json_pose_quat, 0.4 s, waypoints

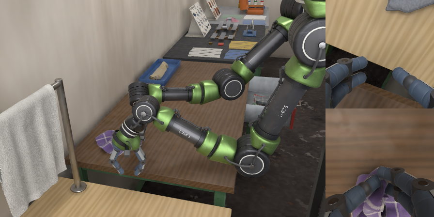R 643 22 902, 12 0 -99, -4 100 -1, 0, tips 0 -6 145, 12 5 147, -12 8 147. L 586 279 931, 0 0 -100, 94 34 0, 34, tips 0 26 146, 12 -25 147, -12 -25 147. Base. Camera 204 1056 1585, 28 -85 -45, -95 -30 -3
{"right": {"position": [0.643, 0.022, 0.902], "rotation": [0.062, -0.020, 0.998, -0.001], "gripper": 0.000, "thumb": [0.000, -0.006, 0.145], "index": [0.012, 0.005, 0.147], "middle": [-0.012, 0.008, 0.147]}, "left": {"position": [0.586, 0.279, 0.931], "rotation": [0.001, -0.572, -0.820, 0.002], "gripper": 0.034, "thumb": [0.000, 0.026, 0.146], "index": [0.012, -0.025, 0.147], "middle": [-0.012, -0.025, 0.147]}, "base": [0.000, 0.000, 0.000]}

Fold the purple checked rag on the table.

{"right": {"position": [0.641, 0.013, 0.904], "rotation": [0.057, -0.075, 0.996, -0.002], "thumb": [0.000, 0.004, 0.141], "index": [0.012, -0.003, 0.143], "middle": [-0.012, -0.001, 0.143]}, "left": {"position": [0.587, 0.278, 0.932], "thumb": [0.000, 0.027, 0.146]}}
